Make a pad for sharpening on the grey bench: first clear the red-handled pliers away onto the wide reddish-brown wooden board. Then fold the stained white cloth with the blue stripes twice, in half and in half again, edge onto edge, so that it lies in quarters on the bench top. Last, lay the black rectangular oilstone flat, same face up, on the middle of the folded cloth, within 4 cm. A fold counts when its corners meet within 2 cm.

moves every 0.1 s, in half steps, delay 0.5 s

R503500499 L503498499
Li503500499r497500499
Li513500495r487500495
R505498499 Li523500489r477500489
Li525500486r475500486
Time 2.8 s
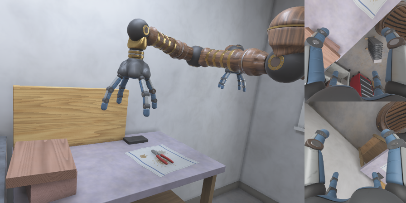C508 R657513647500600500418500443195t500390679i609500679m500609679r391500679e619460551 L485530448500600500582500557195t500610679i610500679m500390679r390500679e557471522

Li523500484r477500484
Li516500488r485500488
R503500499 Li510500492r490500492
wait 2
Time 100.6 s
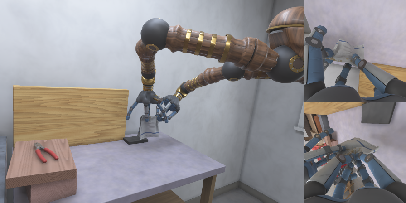C508 R520567562442568455582549470001t500491680i510499680m498511679r486504679e602483504 L502567547507599515490515402000t500500679i616500677m499481681r385500677e504462438

hold
R506516497 L505516496
R508536493 L508536493
R510546490 L510546490
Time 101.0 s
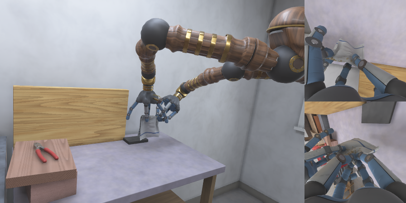C508 R520567562442568455582549470001t500491680i510499680m498511679r486504679e602483504 L502567547507599515490515402000t500500679i616500677m499481681r385500677e504462438

R511544488 L511544488e498526503
R519538479 L519538479e499516495
R524532470 L524530470
R527526465 L527524465
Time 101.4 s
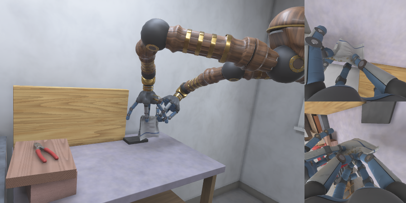C508 R520569562442568455582549470001t500491680i510499680m498511679r486504679e602484504 L502569547506599515490515402000t500500679i616500677m499481681r385500677e504463438

R528524463 L528524463
R528526463e501510478 L528526463
R529530466 L527530465
R528532468 L528532468e499516486
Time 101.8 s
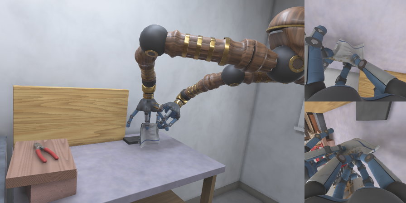C508 R522579559442568454582549470001t500491680i510499680m498511679r486504679e603490502 L504579544507599515490515402000t500500679i616500677m499481681r385500677e503467437

R528536468 L528534468e499516486
R527534465 L527534465e499518486
R526532467 L527534465e499520486
R527536465 L527534465e499522481
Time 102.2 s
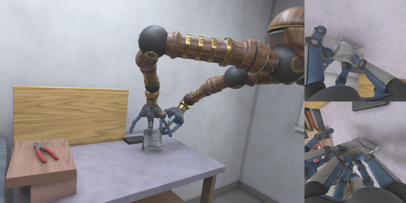C508 R527585551442568455582550470001t500491680i510499680m498511679r486504679e603492494 L509585536506599515490516402000t500500679i616500677m499481681r385500677e502469431

R526534467 L526532467e500524484
R526534467 L528534468e499522486
R525530468 L525532468e501520487
R522526474 L522528474e500518484
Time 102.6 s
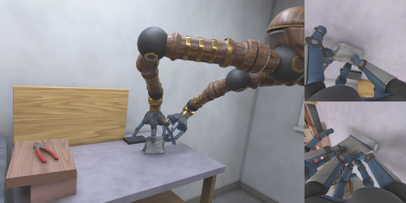C508 R533593543442568455581550470001t500491680i510499680m498511679r486504679e603495488 L515593528506599515490516402000t500500679i616500677m499481681r385500677e502471427

R520522477 L517520478e501514491
R517516482 L515516481
R513514485 L513514485
R508508491 L510508490
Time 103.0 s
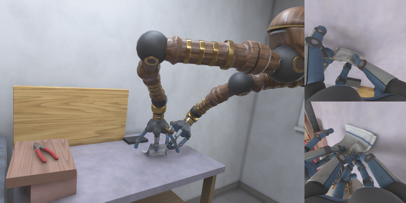C508 R538601535442568455582550470001t500491680i510499680m498511679r486504679e604499482 L520601521506599515490516402000t500500679i616500677m499481681r385500677e502475423

R505502496
hold
L503498499
hold
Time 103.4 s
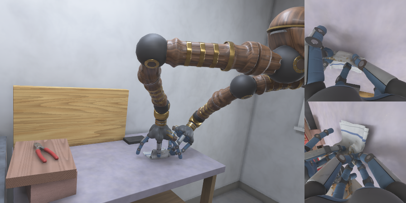C508 R541606531442568455582549470001t500491680i510499680m498511679r486504679e605501478 L523606516506599515490516402000t500500679i616500677m499481681r385500677e502478421

hold
hold
hold
hold
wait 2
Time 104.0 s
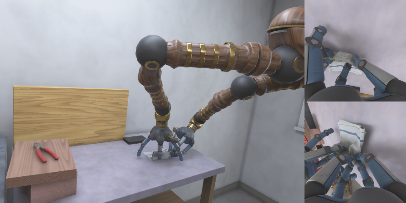C508 R542608529442568455582549470001t500491680i510499680m498511679r486504679e606502477 L524608514507599515490515402000t500499679i616500677m499481681r385500677e502479420

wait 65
R504490498 L504492498509500501500
R505482496 L506484494517500503500
R506474494 L506478490523498504500
R505470496 L506474490526498503500
R505470496 L507474492528498504500
R506472497 L506474494526498503500
R505478499 L506480494522498501500
R503484499 L506486497515498502500e514516455
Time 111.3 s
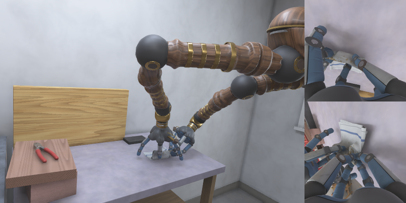C508 R543606529442568455582549470001t500491680i510499680m498511679r486504679e605501476 L524607514506598521490521403000t500499679i616500677m498481681r385500677e503479414

R503490499 L505492499509498501500e509510477
L504496498504500500500e504504489
R504498500 L503498499e501502498
Le499498502
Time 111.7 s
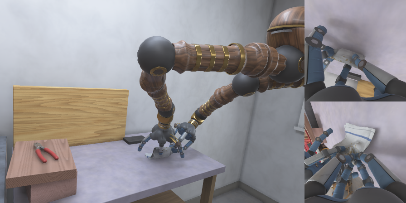C508 R543600528442568455582549470001t500491680i510499680m498511679r486504679e605497474 L525601513503592540490540409000t500499679i616500677m498481681r385500677e506483397

hold
hold
hold
hold
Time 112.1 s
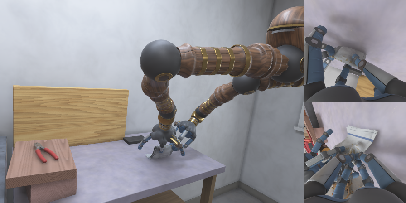C508 R543598528442568455582549470001t500491680i510499680m498511679r486504679e605496473 L525599512502588547491547412000t500499679i616500677m498481681r385500677e508486390

hold
hold
hold
hold
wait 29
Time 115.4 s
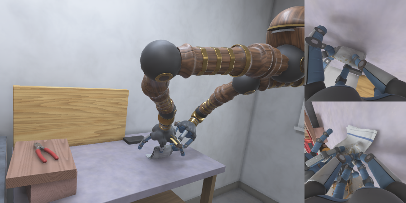C508 R543598528442568455582549470001t500491680i510499680m498511679r486504679e605495473 L525599512502588547491547412000t500499679i616500677m498481681r385500677e508486390

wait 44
R506506494 L509508492507498500500
R510516490 L513516485514498499500
R512520486 L515520478517498498500
R511518485 L515522478518498497500
R511518488 L514522480517498498500
R511518488 L512518484514500499500
R511516488 L514516483513500498500
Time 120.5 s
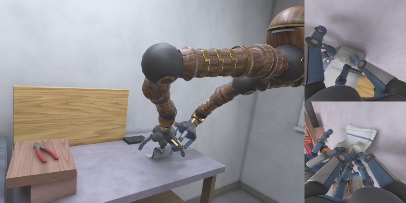C508 R544600527442568454582549470001t500491680i510499680m498511679r486504679e605496473 L526601511503587550492550414000t500499678i616500677m499481681r385500677e509488387

R511516488 L514514483513498498500
R511514488 L514514483513498498500
R510510487 L513512485510498499500
R507506492 L510508490
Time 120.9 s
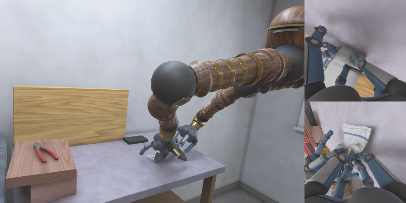C508 R545603524442568455582549470001t500491680i510499680m498511679r486504679e606499471 L528605508503580560494560420000t500499678i616500677m499481681r385500677e517499375

R505502496 L507502495503500499500
R503500499
hold
hold
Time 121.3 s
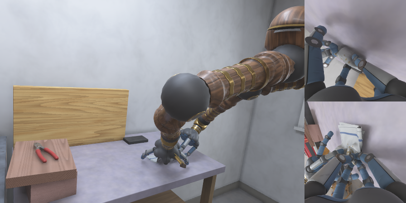C508 R547607522442568455582549470001t500491680i510499680m498511679r486504679e607501470 L531608505504574567496567426000t500499678i616500677m499481681r385500677e523505366

hold
hold
hold
hold
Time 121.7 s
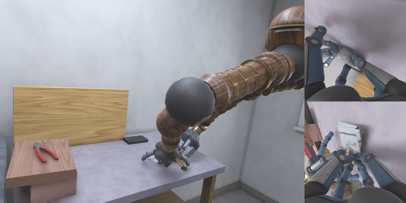C508 R548609521442568455582549470001t500491680i510499680m498511679r486504679e607501469 L532609503504572569496569428000t500499678i616500677m499481681r385500677e526507364

hold
Rt500528479i461501468m502462469r538496470 Lt500475482i503500499m501543467r496500498
Rt500510491i482501485m502482485r519496486 Lt500493493i514500493m501526483r485500492
Rt500491499i505501497m502504497r498496497 Lt500514500i522500487m501505494r474500484
Rt500484502i513501500m502511500r491496500 Lt500521501m501498497r479500487
Rt500486500i514502501m502513501r489496501 Lt500518499i516500489r485500490
Ri512501502m501511502r490498502 L502498501t500515500i511500491r491500493
Rt500499499i505501501m501504501r496500501 Lt500505500i508500494r494500495
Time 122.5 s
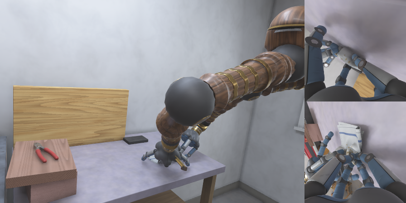C508 R548609521442568455582549470001t500490680i510499680m498511679r486504679e607501469 L532609503504572569496569428000t500499679i618500676m499481681r383500676e525507364

Rt500502500i500500501 Lt500501501m500499501
Ri499500500m500499500r501501500 L503498499i505500496r497500497
R503496499i499500500 L504496500i504500496
L503494502t500501501i502500498
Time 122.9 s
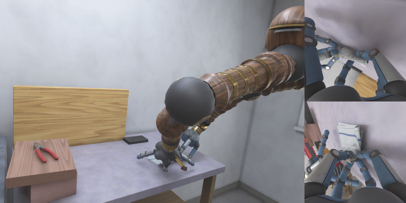C508 R548609521442568455582549470022t500477680i519500678m500519678r480500678e607501469 L532609503504572569496569428015t500517679i638500664m500482677r360500662e525507364

R503496499 L502494504
R503496499 L502494504
R503496499t500499500 L505494503
R511488504t500498500i502500500m500501500r499500500 L503490490t500502500m500498500
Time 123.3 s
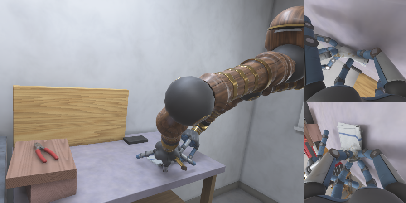C508 R548609521442568455582549470027t500477679i523500679m500523679r476500679e607501469 L532609503504572569496569428022t500520678i645500658m500479679r356500660e525507364

R524474511 L500486472
R531466518 L495484460
R533466519m500501500r499500500 L489484459
R531468522 L476486465503506502500t500505500m500495500
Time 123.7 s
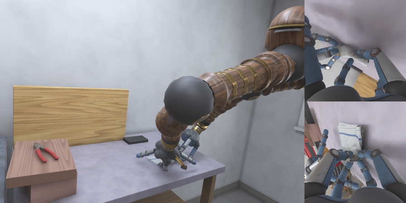C508 R548608521442568455582549470026t500477679i523500679m500523679r477500679e607501469 L532608504504572569496569428023t500521679i646500657m500479679r356500660e525507364

R528470528 L461486475509516505500t500511500m500489500
R528472532e491486523 L445484482510522506500t500514500m500486500
R529472542 L435482488510524506500
R529468549 L432480493511524509500e450410598
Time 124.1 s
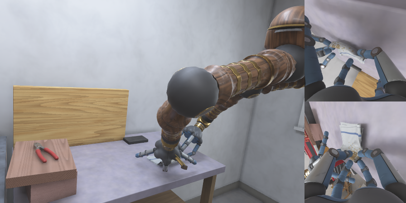C508 R552603523442568455582550470029t500475679i525500679m500524679r476500679e607499468 L531606499504572569496569428026t500523679i646500657m500477679r357500660e526501361

R534464554 L431482499513526510500e473464563
R539458560 L424488507516532509500e477502556
R542454571 L416492518517536510500e476526558
R541454577e491480568 L416496534519538511500e478556550
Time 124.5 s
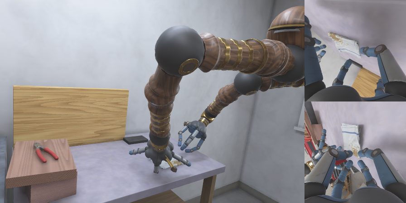C508 R558597528442568455582550470030t500475679i525500679m500525679r475500679e605496471 L522603493509568572487573433044t500533679i646500657m500469679r357500660e517480369

R538460570e490460577 L421500545519536511500e484582544
R532470553500498500500e494462563 L426504545517534510500e490598541
R523478536e497468545 L432502542515530511500e495596545
R513484517e498472531 L448500530511522509500e497582545
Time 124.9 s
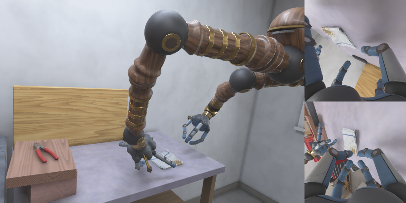C508 R567588543442568455582550470030t500475679i525500679m500525679r475500679e604494480 L503599494523560576466578448056t500538679i646500657m500463679r357500660e509468386

R506492506e499478518 L466500519509514505500e502562536
L484498512507506504500e502544520
L494496506503502502500e504528509
hold
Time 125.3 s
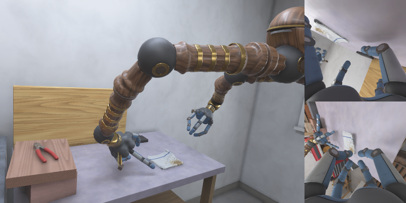C508 R574581556442568455582550470030t500475679i525500679m500525679r475500679e602488494 L488599503539553575451581469056t500538679i646500657m500463679r357500660e506484396

R503498499 L503498499
hold
hold
hold
